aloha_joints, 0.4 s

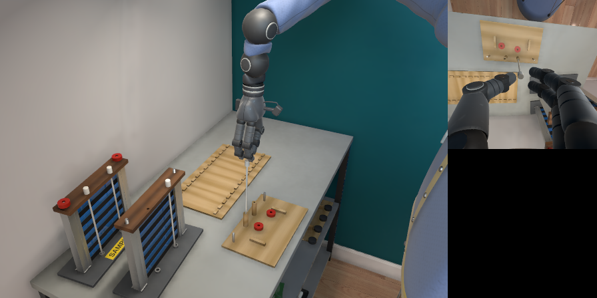R joints 114 50 -124 124 -64 6 71, 624 -263 301, 0 10 -100, 0 100 10, 24, tips 0 -24 176, 15 22 178, -15 23 178. Torso joints 865. Base. Camera 217 637 907, 41 -75 -52, -88 -47 -2
[1.990, 0.878, -2.160, 2.168, -1.123, 0.106, 1.231, 0.16, 0.000, -0.024, 0.176, 0.015, 0.022, 0.178, -0.015, 0.023, 0.178, 0.865, 0.000, 0.000, 0.000]

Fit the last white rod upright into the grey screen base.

[1.969, 0.878, -2.163, 2.163, -1.114, 0.087, 1.223, 0.10, 0.000, -0.018, 0.174, 0.015, 0.018, 0.177, -0.015, 0.019, 0.177, 0.865, 0.000, 0.000, 0.000]
